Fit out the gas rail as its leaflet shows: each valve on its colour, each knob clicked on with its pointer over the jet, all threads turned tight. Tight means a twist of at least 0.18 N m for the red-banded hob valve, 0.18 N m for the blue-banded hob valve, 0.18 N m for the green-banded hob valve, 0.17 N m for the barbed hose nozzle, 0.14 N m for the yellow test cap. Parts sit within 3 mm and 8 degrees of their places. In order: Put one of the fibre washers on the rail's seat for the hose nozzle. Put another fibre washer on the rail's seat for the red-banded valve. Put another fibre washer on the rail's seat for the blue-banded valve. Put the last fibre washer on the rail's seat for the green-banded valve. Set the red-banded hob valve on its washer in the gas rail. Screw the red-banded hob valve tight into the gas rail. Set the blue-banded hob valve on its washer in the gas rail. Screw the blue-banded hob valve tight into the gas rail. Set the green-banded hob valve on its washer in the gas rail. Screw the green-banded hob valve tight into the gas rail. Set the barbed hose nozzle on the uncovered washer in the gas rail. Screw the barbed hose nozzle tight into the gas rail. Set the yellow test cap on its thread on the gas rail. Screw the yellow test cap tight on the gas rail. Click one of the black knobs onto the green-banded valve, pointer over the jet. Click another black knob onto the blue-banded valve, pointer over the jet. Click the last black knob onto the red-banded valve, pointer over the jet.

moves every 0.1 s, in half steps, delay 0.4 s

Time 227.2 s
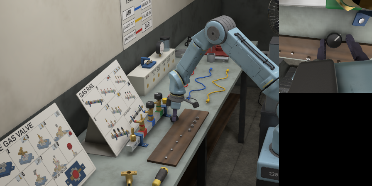C523 R533726696487599492516510598046e577613662

hold
hold
R500494500
R499480497499500502500
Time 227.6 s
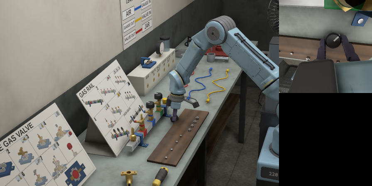C523 R533726697487599492515510598037e577613663

R497450497499494504500
R492418491497484508500
R480396478497474514500
R465390461498466518500
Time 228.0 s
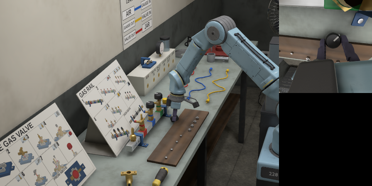C523 R533726697487599492516510598036e577613662

R448400442497460520500
R433418429499458523500
R421442416500458525500
R417460409501460528500
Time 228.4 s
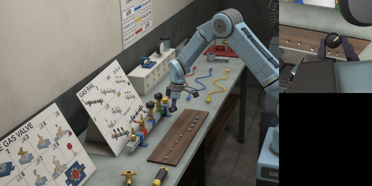C523 R531710694482598489504512599036e584604659

R416482406502462526500
R421502414503468522500
R436522432502478518500
R462532458500486513500
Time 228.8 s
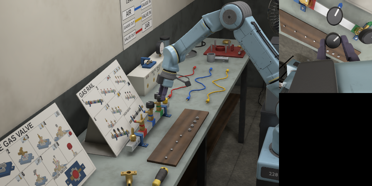C523 R515691677468593480468509594036e589597653

R483530482500494506500
R495520496
R500508500
hold
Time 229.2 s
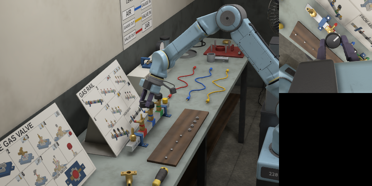C523 R501692661460588475449502586036e584599652

hold
hold
R500502500
R500504500
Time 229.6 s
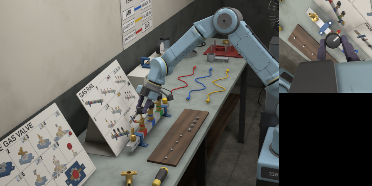C523 R499696659459587474447500585036e582602654

R500508500
R500510500
R500510500
R500510500
R500512500
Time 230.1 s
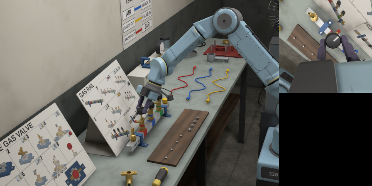C523 R499696659459587474447500585036e582602654

R500516500
R498500499500500500500
R498488499
hold
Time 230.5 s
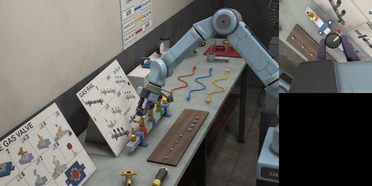C523 R499698659458587474447500585036e582603655

hold
hold
hold
R500494500
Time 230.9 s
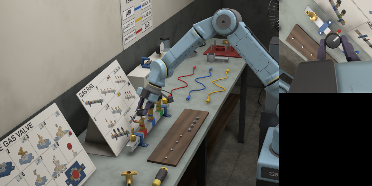C523 R499698659458587474447500585036e582603655

R500490500498498499500
R500490500
R500494500500500500500
R500496500
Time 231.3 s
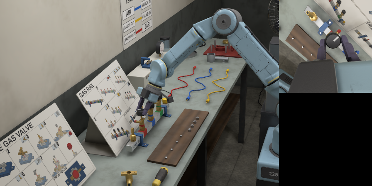C523 R499698659458587474447500585036e582603655

R500498500
hold
hold
R502502501
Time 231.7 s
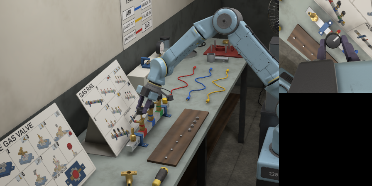C523 R499696659458587473446500584036e582602655

hold
hold
R500502500
hold
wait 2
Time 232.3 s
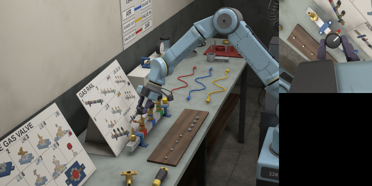C523 R499696659458587473446500584036e582602655

R500504500
R500508500
R500512500
R500512500
R500510500
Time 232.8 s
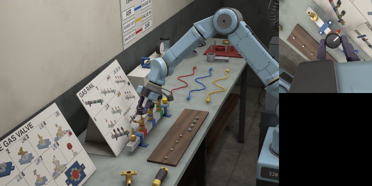C523 R499697659458587473446500584036e582602655

R500510500
R500510500
R500512500
R502512501
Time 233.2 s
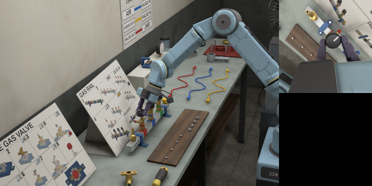C523 R499699659458587473446500584036e582604656

R502516501
R500500500500500500500
R500500500499500497500
hold
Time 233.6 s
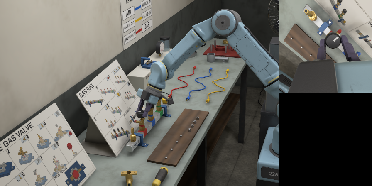C523 R499700659458587474446499584036e581604656

hold
hold
hold
R500502500500500500512
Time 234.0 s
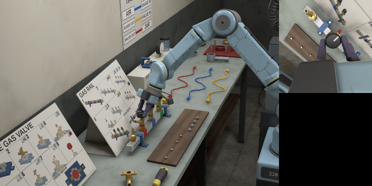C523 R499700659458587474446500584036e581604656

hold
hold
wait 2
R503498499
R507494498
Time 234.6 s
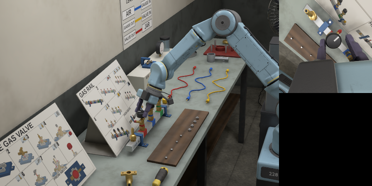C523 R499701659458587474446500584049e581604656

R513480500
R517466506
R502468511
R482480517
R466492518499500497500
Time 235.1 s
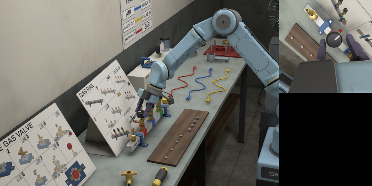C523 R500700659458587474446500584049e582604656

R468496514
R478502509
R490506505
R497504501
